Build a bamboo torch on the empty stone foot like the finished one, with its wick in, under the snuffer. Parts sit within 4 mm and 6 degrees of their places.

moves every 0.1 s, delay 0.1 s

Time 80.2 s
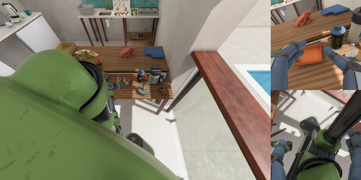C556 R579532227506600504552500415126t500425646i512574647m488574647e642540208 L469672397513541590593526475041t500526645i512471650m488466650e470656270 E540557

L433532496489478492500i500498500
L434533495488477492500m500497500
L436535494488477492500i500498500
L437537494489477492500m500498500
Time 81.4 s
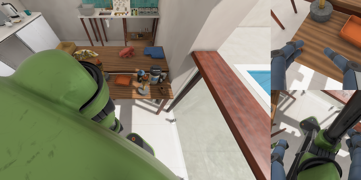C556 R579532227506600504552500415126t500425646i512574647m488574647e642540208 L410710392473571565593502537046t500526645i512466650m488460649e463657285 E540557

L458545494494487496500m500498499
L468537496495491497500i500498499
L481524497497494498500
L490513498m500497500
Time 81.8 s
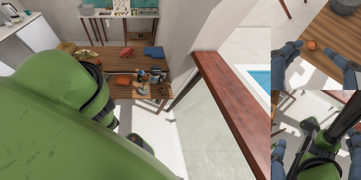C556 R579532227506600504552500415126t500425646i512574647m488574647e643540208 L398723390468576556587500549048t500526645i512464650m488458649e457656291 E540557

Li500497500m500497500
Li500497500m500497500
Li500497500
Li500497500m500498500
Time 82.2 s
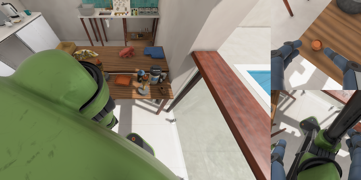C556 R579532227506600504552500415126t500425646i512574647m488574647e642540209 L396726390467577555586500551051t500526645i512461649m488455649e456656291 E540557

L500501501t500506500i500507497m500499498
L499507503i500506498m500506498
L498514506i500507498m500507498
L496520509i500504499m500511499
L495524510t500500499i500502500m500500499
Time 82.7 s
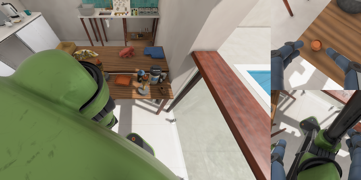C556 R579532227506600504552500415126t500425646i512574647m488574647e642540209 L396728391467577555586500551051t500531645i512467647m488460647e454655294 E540557

L494523510t500497499i500503499m500499500
L495521508t500501500i500501500m500505500
L496516506m500505501
L497513504m500505500
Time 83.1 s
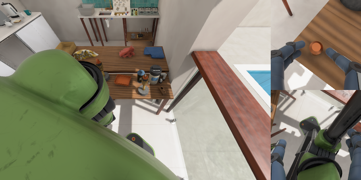C556 R579532227506600504552500415126t500425646i512574647m488574647e643540208 L394735394467577555586500551047t500531645i512469646m488463646e450654298 E540557

L498508502t500500501m500500499
Lt500501500m500503500
hold
hold
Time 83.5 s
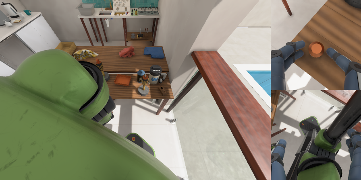C556 R579532227506600504552500415126t500425646i512574647m488574647e643540208 L394738395467577555586500551047t500532646i512469647m488467646e448653300 E540557

hold
Lt500495500i500505500m500505500
Lm500505500
Li500505500m500505500
Lt500495500i500505500m500505500
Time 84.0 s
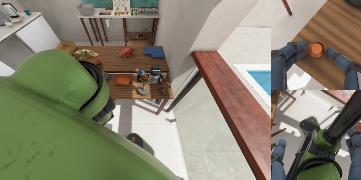C556 R579532227506600504552500415126t500425646i512574647m488574647e643540208 L394738395467577555586500551039t500529645i512473647m488472647e448653300 E540557

Lt500495500i500505500m500505500
Li500505500m500505500
Lt500495500i500505500m500505500
Lt500495500i500505500m500505500
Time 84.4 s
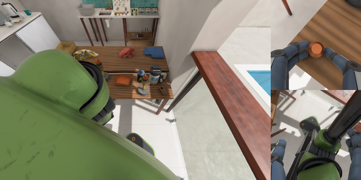C556 R579532227506600504552500415126t500425646i512574647m488574647e643540208 L394738395467577555586500551029t500524645i512478646m488477647e448653300 E540557

Lt500501500i500505500m500505500
Lt500498499i500502499m500502499
Lt500493498i500504498m500504498
Lt500488496i500506497m500506497
L499494500t500488496i500507498m500507498
